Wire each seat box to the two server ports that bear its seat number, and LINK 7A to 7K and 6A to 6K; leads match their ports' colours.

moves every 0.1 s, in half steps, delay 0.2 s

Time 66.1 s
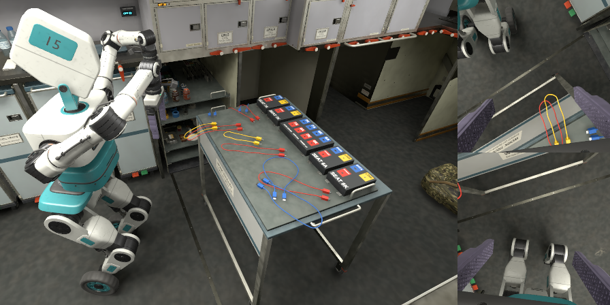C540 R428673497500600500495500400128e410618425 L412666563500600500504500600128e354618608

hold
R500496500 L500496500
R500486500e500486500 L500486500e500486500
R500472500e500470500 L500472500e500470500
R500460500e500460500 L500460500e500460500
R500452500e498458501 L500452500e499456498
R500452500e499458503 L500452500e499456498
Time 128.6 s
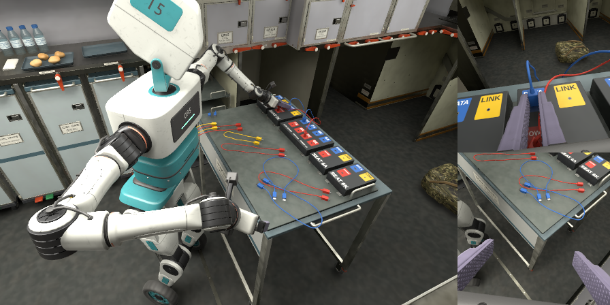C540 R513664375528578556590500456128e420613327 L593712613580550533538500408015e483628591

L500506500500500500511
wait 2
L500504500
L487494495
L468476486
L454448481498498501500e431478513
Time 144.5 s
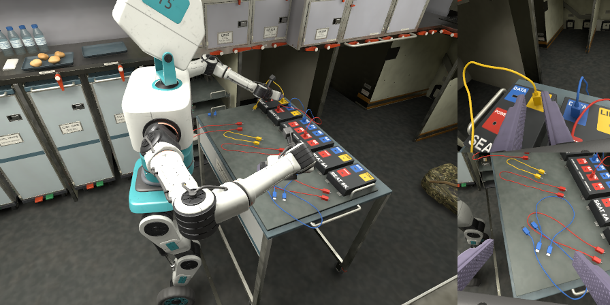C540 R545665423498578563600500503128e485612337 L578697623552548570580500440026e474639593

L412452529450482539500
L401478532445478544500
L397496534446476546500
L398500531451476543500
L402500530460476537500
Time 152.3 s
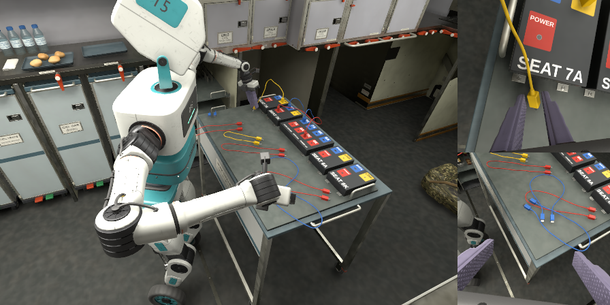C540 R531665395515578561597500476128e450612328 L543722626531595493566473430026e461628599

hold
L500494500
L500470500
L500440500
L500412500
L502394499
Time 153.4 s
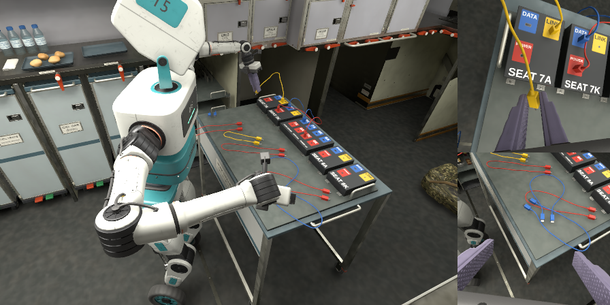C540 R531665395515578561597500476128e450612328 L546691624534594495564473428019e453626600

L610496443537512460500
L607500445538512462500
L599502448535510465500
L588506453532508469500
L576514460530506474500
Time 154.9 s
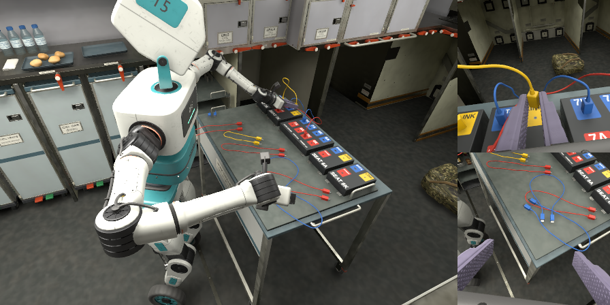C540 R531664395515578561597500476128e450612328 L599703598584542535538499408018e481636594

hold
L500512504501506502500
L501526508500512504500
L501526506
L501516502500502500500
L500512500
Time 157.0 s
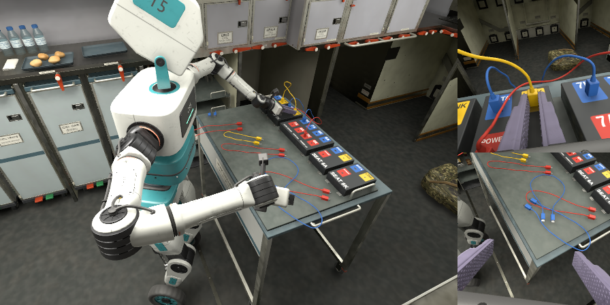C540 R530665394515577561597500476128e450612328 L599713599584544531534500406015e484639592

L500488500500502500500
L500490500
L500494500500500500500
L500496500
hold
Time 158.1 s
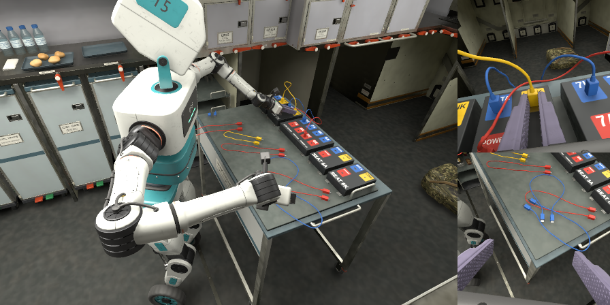C540 R531664395515578561597500476128e450612328 L599713599584545530533500406015e483638593

hold
L487496495
L466478487
L452450484497498499500
L450422485494496501500
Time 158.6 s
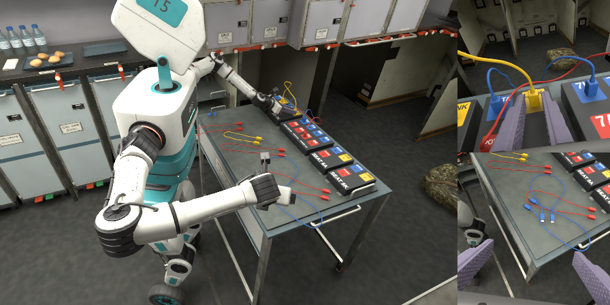C540 R531665395515578561597500476128e450612328 L598712599585544530533500406026e482638593

L451410488479490502500
L452412490459482501500
L448428490444474501500
L441450489436468504500
L440472487434464503500
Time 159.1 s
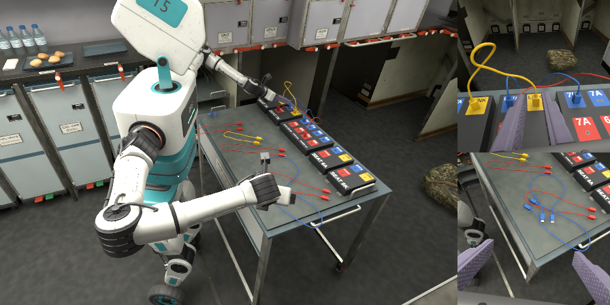C540 R531665395515578561597500476128e450612328 L584692595582549529541485410026e464628599

L441490489434460503500e449496503
L439500490434458505500
L437502490437456506500
L437500490441452506500
L439500490443450505500
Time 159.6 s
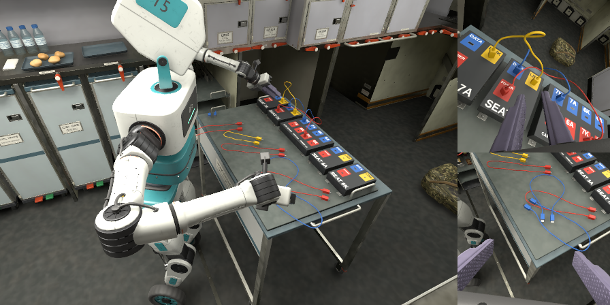C540 R531665395515578561597500476128e450612328 L568685592572567520567442454026e448625599

L439502490446448506500
L438500492446448506500e457506492
L437500490448446505500e457510491
L437502490450442505500e454510490
L439504490451442504500
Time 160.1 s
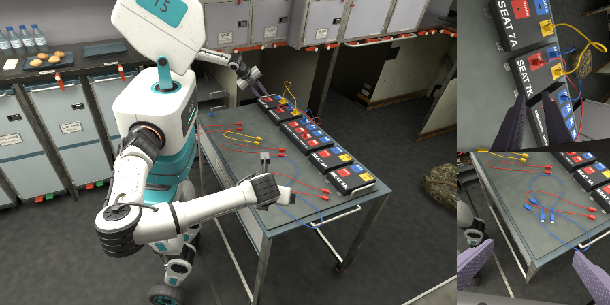C540 R531665395515578561597500476128e450612328 L550684589561578512575438525026e436624598

L439508490455440502500
L437514490456438499500
L438522492457438497500
Re500502500 L440536491459438496500e440516472
Re500502500 L441552491459436496500e443524470
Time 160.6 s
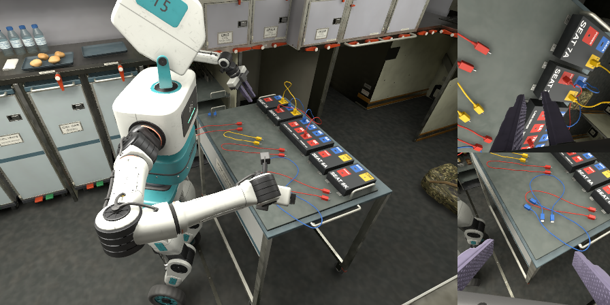C540 R531665395515578561597500476128e450612328 L533686586554584508543464583026e422626593

Re500500500 L453568492463444494500e456524473
L470584496472458497500e476526484
L484584498482474499500e496528495
L495566498
L497542499498498501500
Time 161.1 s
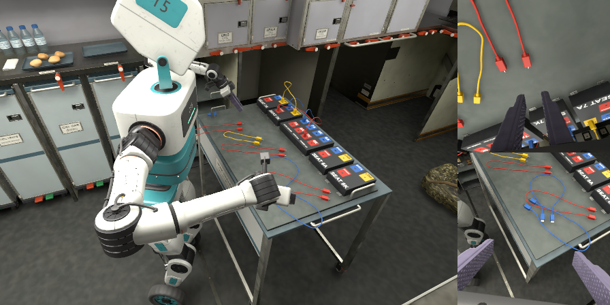C540 R531664395515578561597500476128e450612328 L519702584554584508491497600026e409632586

L500516500
hold
L500500500
hold
L500510500
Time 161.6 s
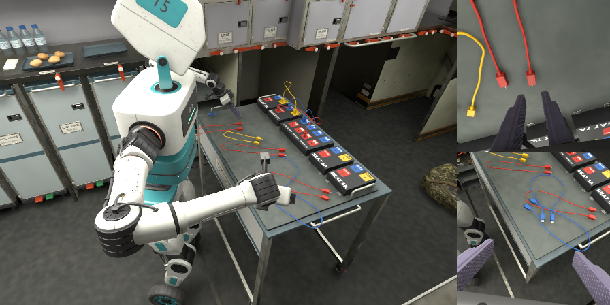C540 R531664395515578561597500476128e450612328 L518712584554584507486500599026e410635587

L500526500500504500500
L500538500
L500542500e510520502
L500538500
L500528500
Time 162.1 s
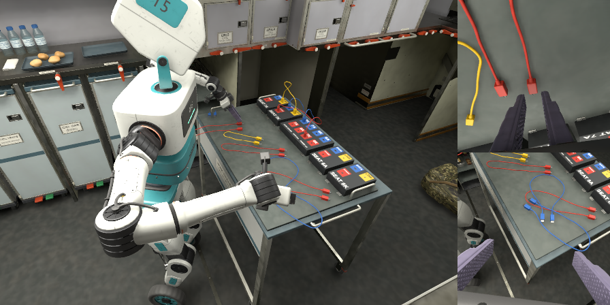C540 R531665395515578561597500476128e450612328 L518719584554584506488500599026e411635587

L500516500
hold
L499500498501500502500
L500500500
hold
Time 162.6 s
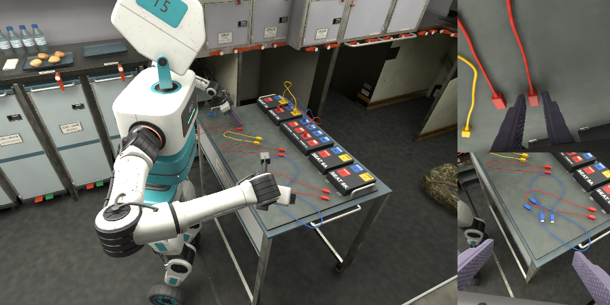C540 R531664395515578561597500476128e450612328 L518724584554584506488500599026e413639588

L500500500500500500474
hold
hold
hold
hold
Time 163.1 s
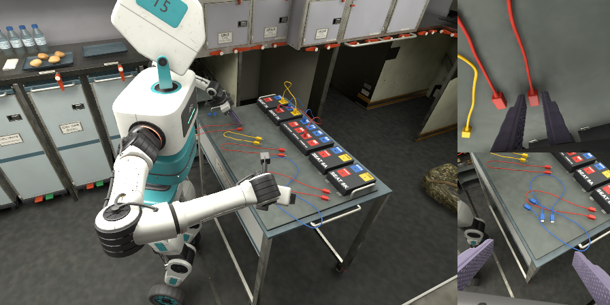C540 R531665395515578561597500476128e450612328 L518724584554584507488500599016e413639588

hold
L498484501
L500456500
L500426500e482474493
L500402500e478468490
L506386499504506498500e483464492
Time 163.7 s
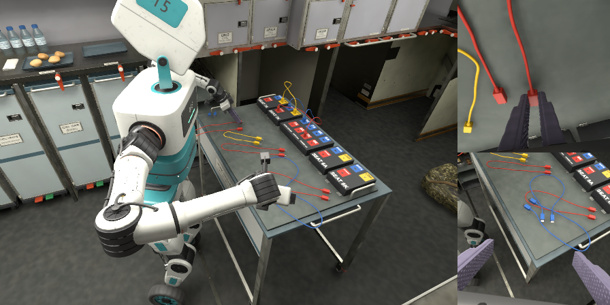C540 R531664395515578561597500476128e450612328 L518719584554584507488500599015e412636588

L516380497509514500500e496468502
L532396493519528503500e525478517
Re500498500 L555428487530548504500e556482532
L571462487538560503500e576486539
L575486487541564504500e580488537
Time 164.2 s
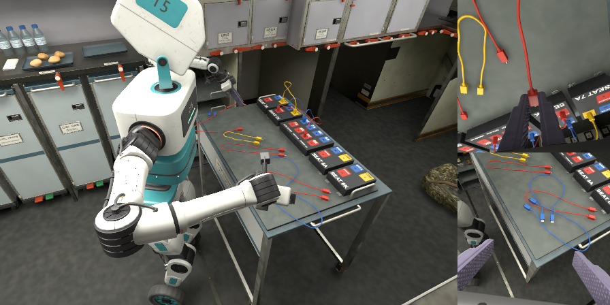C540 R531664395515578561597500476128e450612328 L522690583554584507500492600015e411628588

L572496486543564503500e579494531
L572498484544564501500
L572500484546562500500
L570500485548560499500
L569498487551560497500
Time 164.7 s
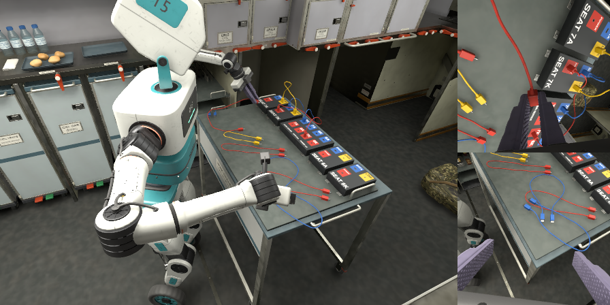C540 R531665395515578561597500476128e450612328 L541685579554584507555458572015e433625597

L566500486551558497500
L566500486553556497500
L566498486555554496500
L565500485556552498500
L564502487556550499500
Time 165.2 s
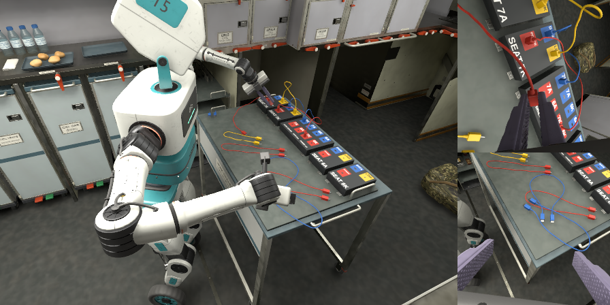C540 R531664395515578561597500476128e450612328 L560685575561578514578438506015e453625600

L562506488558550499500
L562512486561548500500
L560520487564544501500
L558528488564542501500
L552542488562538501500e556518482
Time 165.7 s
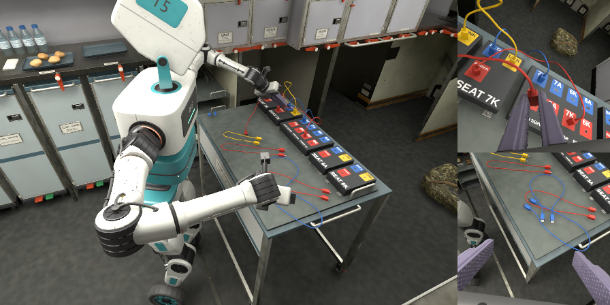C540 R531664395515578561597500476128e450612328 L578687572570568523564455438015e470629598

L540556491555532502500e553522477
L525558493539522500500
L508560499518510501500
L500540500504504500500
L500516500
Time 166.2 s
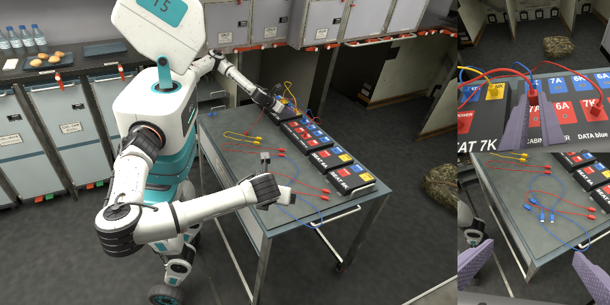C540 R531664395515578561597500476128e450612328 L591699569577555532539498408015e484635592

hold
L500500500
hold
L498506501
L497518503499498498500
L495524504
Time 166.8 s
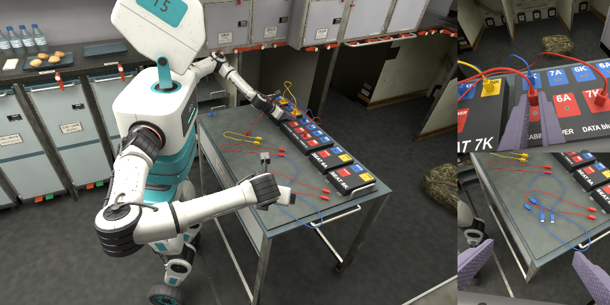C540 R531665395515578561597500476128e450612328 L591705569578554532537500407015e486637592

L496520502
L500514500
L500512500
L500514500
L498520501499500503500
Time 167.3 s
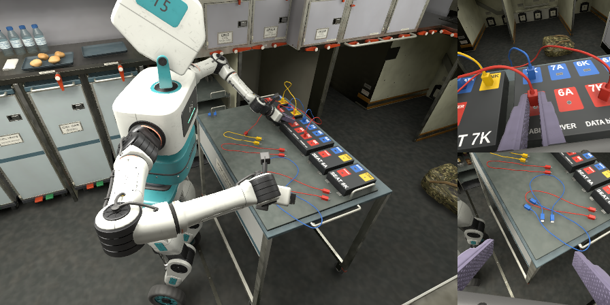C540 R531664395515578561597500476128e450612328 L590709570578554532538500408015e486639591

L496532500499500507500
L494548501498498510500
L492560501497498512500
L489566500496500517500
L487574501495500518500
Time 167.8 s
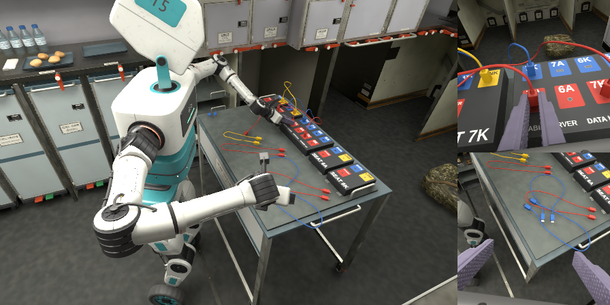C540 R530664394515578561597500476128e450612328 L590712570578553533539500408015e488640590

hold
L489560500496502517500
L492534501497502512500
L496512500498502505500
L497496499499502503500
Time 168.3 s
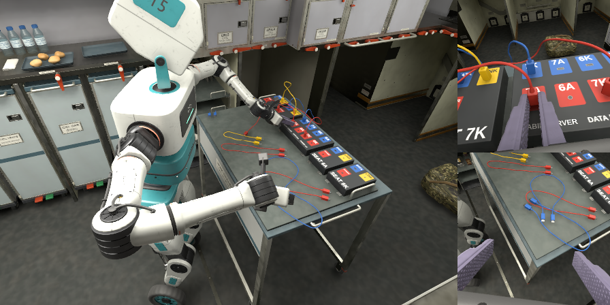C540 R530665394515578561597500476128e450612328 L590713570578553534540500408015e488641589

L499490498
L499494498
L497498499
hold
hold
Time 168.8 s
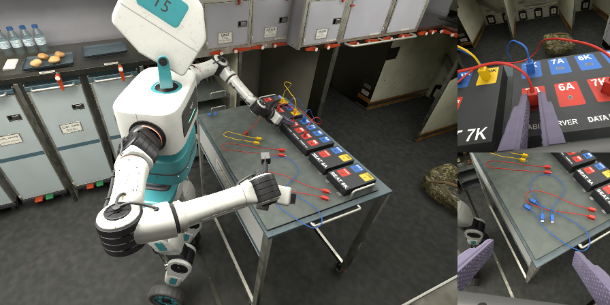C540 R531664395515578561597500476128e450612328 L591713570578554532539500408015e487641590

L497498499500500500511
hold
hold
hold
hold
hold
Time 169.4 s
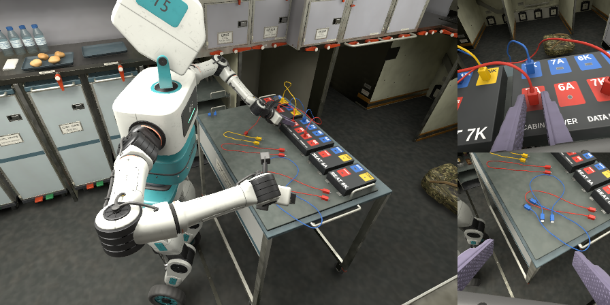C540 R531664395515578561597500476128e450612328 L590713570578554532538500408026e487641590

L489492496
L471474489
L458448483499500503500
L456422484496500506500
L462416488490498513500
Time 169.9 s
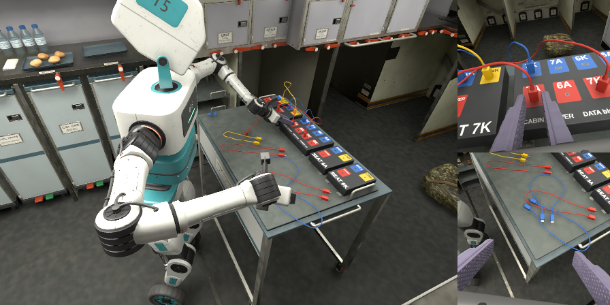C540 R531665395515578561597500476128e450612328 L586709568578554532539500408026e485639591

L472428495484498522500
L475442498479498531500
L472452497474496535500
L463466496470492541500
L452478495467490549500
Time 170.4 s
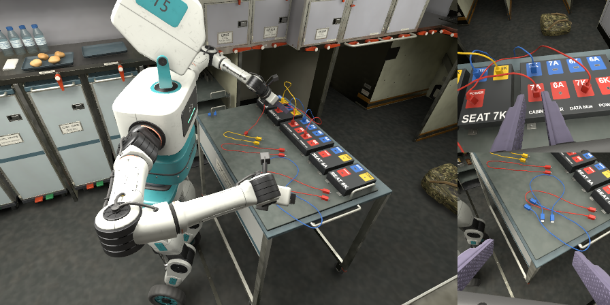C540 R531665395515578561597500476128e450612328 L577689566565572525541495409026e476630596

L437488490462484554500
L417496486461478556500
L400500485464472553500
L386500484465466544500
L385508487464464542500
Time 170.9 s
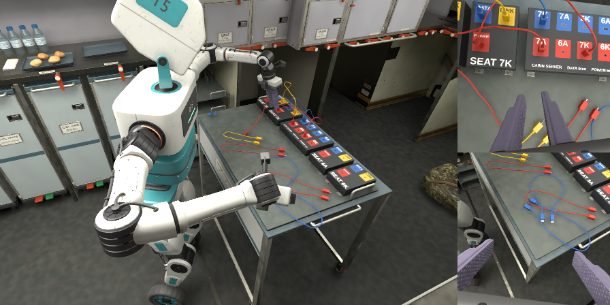C540 R531665395515578561597500476128e450612328 L559685564522598501558488420026e477628596

L393524490456466545500
L411544491452472549500
L429562492451480552500
L452576495457486547500
L472586497469492535500
